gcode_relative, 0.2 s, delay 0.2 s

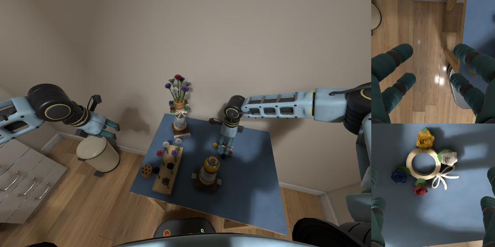R 469 -226 82, -1 -7 -100, 90 -44 2, 112, tips 18 -65 132, 19 64 131, -19 64 131, -19 -64 131. L 453 268 222, 29 -8 -95, -27 -96 0, 41, tips 19 29 132, 19 -29 131, -19 -28 131, -19 28 131. Base. Camera 130 -5 648, 63 -5 -78, -7 -100 0

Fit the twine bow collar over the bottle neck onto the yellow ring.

T1 G91 G1 X-2.9 Y2.2 Z1.2 A1.1 B0.2 C13.2 S111.7
T2 G91 G1 X0.0 Y0.0 Z0.0 A0.0 B0.0 C0.0 S40.5
